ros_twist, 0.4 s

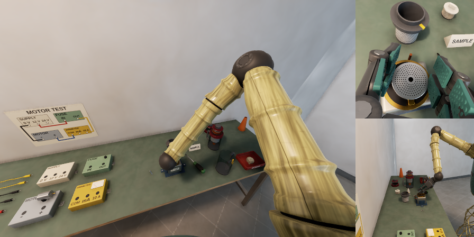R 657 -9 992, 72 -11 -69, -17 -99 -1, 51. Base. Camera 139 -6 1619, 83 -5 -55, -6 -100 0

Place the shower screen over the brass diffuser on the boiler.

twist: {linear: {x: 0.000, y: 0.000, z: -0.018}, angular: {x: 0.00, y: 0.00, z: 0.00}}
gripper: {position: 0.041}
cmd_vel: {linear: {x: 0.000, y: 0.000}, angular: {z: 0.000}}
